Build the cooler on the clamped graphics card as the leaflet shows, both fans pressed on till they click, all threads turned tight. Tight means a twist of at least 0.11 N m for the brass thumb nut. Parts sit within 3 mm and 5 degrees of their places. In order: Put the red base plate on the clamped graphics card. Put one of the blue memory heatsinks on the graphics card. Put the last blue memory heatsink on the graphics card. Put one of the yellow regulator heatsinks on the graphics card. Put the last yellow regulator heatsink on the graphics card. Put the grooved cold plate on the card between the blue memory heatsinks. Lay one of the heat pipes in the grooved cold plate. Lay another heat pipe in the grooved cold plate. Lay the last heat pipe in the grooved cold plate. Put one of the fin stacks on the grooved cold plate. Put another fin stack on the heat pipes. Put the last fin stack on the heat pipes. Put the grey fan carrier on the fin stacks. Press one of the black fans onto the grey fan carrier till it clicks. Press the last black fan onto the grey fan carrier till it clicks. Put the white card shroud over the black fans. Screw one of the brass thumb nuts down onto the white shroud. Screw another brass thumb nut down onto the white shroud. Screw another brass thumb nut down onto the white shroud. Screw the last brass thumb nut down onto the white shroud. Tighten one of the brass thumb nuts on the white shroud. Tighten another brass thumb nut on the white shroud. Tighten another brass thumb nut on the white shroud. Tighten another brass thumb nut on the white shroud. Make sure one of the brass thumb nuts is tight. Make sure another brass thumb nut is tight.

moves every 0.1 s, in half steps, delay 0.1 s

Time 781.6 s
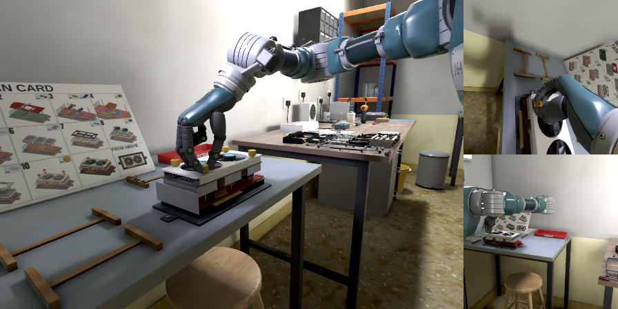C512 R488527361500600499403499477007t511535624i524556624m506558625r490541557l478542551e559478434

Rt509528488i497491496r500502499
R499498498
Rt511528488m499486492
R499498498500504500500
R499498498499528498500
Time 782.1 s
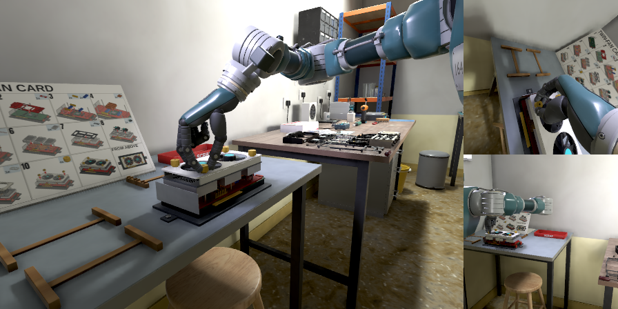C512 R488527361499600499401498485007t510535624i523556624m507558625r490543556l478542551e559478434

R499498498499548498500e472506480
R499498498500542500500t513528487m499484492
hold
Rt516529488
hold
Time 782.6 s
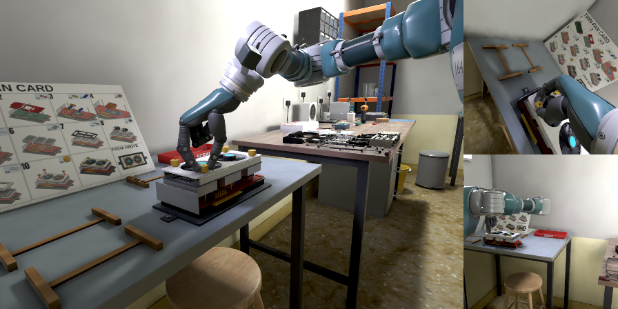C512 R487527361498600499400498508007t509535623i523556624m509559625r490543556l478542551e555479431

Rt516529487m496483491
R500498497502516499500
R500498497502542499500
R500498494500548500500t516529487i498489496
R500498494500530500500
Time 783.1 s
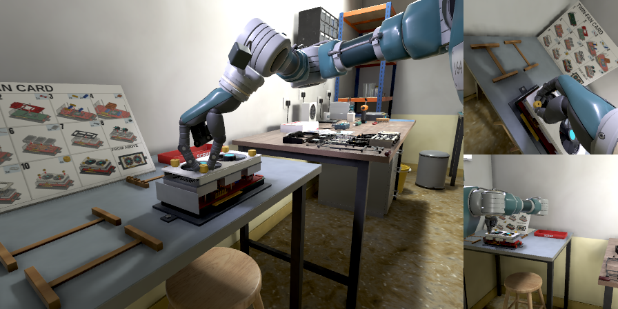C512 R487527361499600499404499528007t510535623i524557624m509558625r490543556l478542551e551481428

Rt518529486
hold
Rt519528488
R500500497500500500500
hold
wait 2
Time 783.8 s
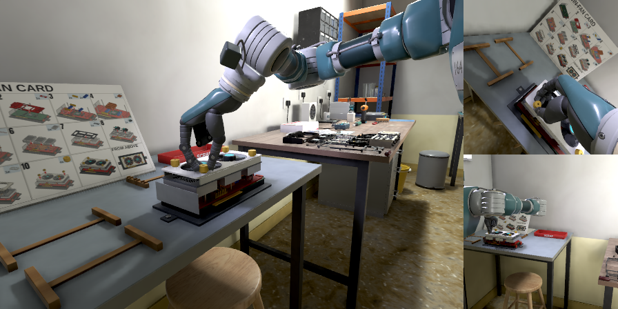C512 R487527362498600499405498532007t510535624i524557624m509558625r490543556l478542551e550481428

Rt516524490i497491496
Rt507510497i499496498m498494497
Rt500499500i500501500m500501500
hold
Rt501499500i500502500m501502500
Rt502498500i500502500m501503500
Rt502495500i500505500m501505500
Rt505491500i500509500m500509500r500499502l500499501
Rt505493500i500507500m498506500r500498506l501498505
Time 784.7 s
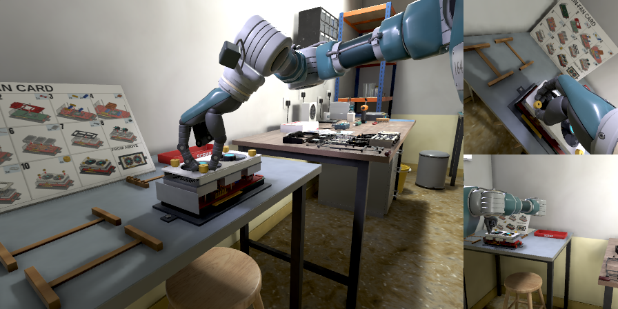C512 R487527361498600499405499532021t511528624i524564625m510565625r490543556l478542551e550481427

Rt504497501i500504501r500498504l500498504
R502498499m497500501r500499506l501498506
R502490496500498500500r500499505
R502480496500494500500t501501500m499500500l501500504
R502474506500484500500r500500502l500500502
